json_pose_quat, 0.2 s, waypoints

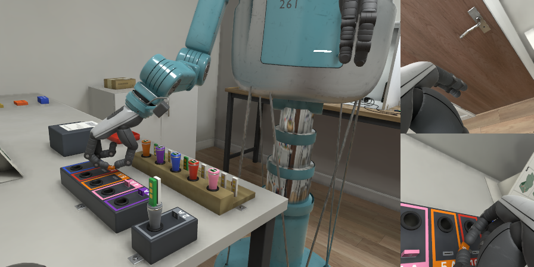R 471 -321 55, 1 1 -100, 48 -88 0, 3, tips 18 33 106, 18 59 108, 6 44 68. L 464 92 310, 0 0 -100, -100 0 0, 96, tips 15 12 123, 21 -106 124, 4 -106 125. Base. Camera 947 70 313, -89 -36 -28, -39 92 4
{"right": {"position": [0.471, -0.321, 0.055], "rotation": [0.002, -0.969, -0.247, -0.007], "gripper": 0.003, "thumb": [0.018, 0.033, 0.106], "index": [0.018, 0.059, 0.108], "middle": [0.006, 0.044, 0.068]}, "left": {"position": [0.464, 0.092, 0.310], "rotation": [0.000, 0.707, -0.707, 0.000], "gripper": 0.096, "thumb": [0.015, 0.012, 0.123], "index": [0.021, -0.106, 0.124], "middle": [0.004, -0.106, 0.125]}, "base": [0.000, 0.000, 0.000]}

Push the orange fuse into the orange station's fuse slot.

{"right": {"position": [0.468, -0.328, 0.055], "rotation": [0.002, -0.985, -0.170, -0.007], "gripper": 0.001, "thumb": [0.018, 0.034, 0.105], "index": [0.019, 0.056, 0.106], "middle": [0.006, 0.044, 0.069]}}
